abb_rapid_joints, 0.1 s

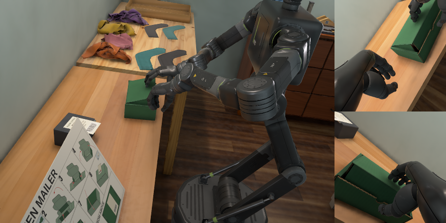R joints 36 25 -71 112 -15 -77 72, 455 -26 902, 39 4 -92, 91 9 40, 63, tips 14 8 125, 21 86 125, 4 87 125, -13 86 122, -28 88 110. L joints 73 63 -96 122 40 -44 49, 419 187 937, 6 -4 -100, -87 49 -7, 13, tips 15 -33 124, 21 -61 125, 4 -61 125, -12 -61 122, -27 -64 109. Torso joints 375. Base. Camera 413 1236 1580, -2 -85 -53, -99 -6 13
T_ROB_R: MoveAbsJ [35.6,25.4,-71.5,112.4,-14.8,-76.6,72.0], vmax, fine, tool0;
T_ROB_R: g_MoveTo 63.2;
T_ROB_R: Set_thumb [14.5,8.2,124.6];
T_ROB_R: Set_index [20.9,85.7,125.5];
T_ROB_R: Set_middle [4.2,87.1,125.4];
T_ROB_R: Set_ring [-12.6,85.6,121.7];
T_ROB_R: Set_little [-28.0,88.4,109.5];
T_ROB_L: MoveAbsJ [72.7,63.0,-96.3,122.3,40.2,-44.1,49.3], vmax, fine, tool0;
T_ROB_L: g_MoveTo 13.0;
T_ROB_L: Set_thumb [14.7,-32.9,124.1];
T_ROB_L: Set_index [20.7,-61.0,125.3];
T_ROB_L: Set_middle [4.3,-60.9,125.1];
T_ROB_L: Set_ring [-12.4,-61.4,121.6];
T_ROB_L: Set_little [-27.4,-63.6,109.2];
Set_torso [374.7];
Set_base [0.0,0.0,0.0];

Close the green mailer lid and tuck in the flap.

T_ROB_R: MoveAbsJ [36.5,24.9,-70.3,112.7,-9.6,-78.6,69.7], vmax, fine, tool0;
T_ROB_R: g_MoveTo 64.2;
T_ROB_R: Set_thumb [14.5,7.6,124.5];
T_ROB_R: Set_index [20.9,86.8,125.4];
T_ROB_R: Set_middle [4.2,86.1,125.4];
T_ROB_R: Set_ring [-12.6,86.4,121.7];
T_ROB_R: Set_little [-28.0,89.4,109.5];
T_ROB_L: g_MoveTo 13.2;
T_ROB_L: Set_thumb [15.2,-33.2,123.6];
T_ROB_L: Set_index [21.4,-61.4,126.0];
T_ROB_L: Set_middle [4.3,-61.0,125.2];
T_ROB_L: Set_ring [-12.4,-61.0,121.2];
T_ROB_L: Set_little [-27.2,-63.7,109.0];
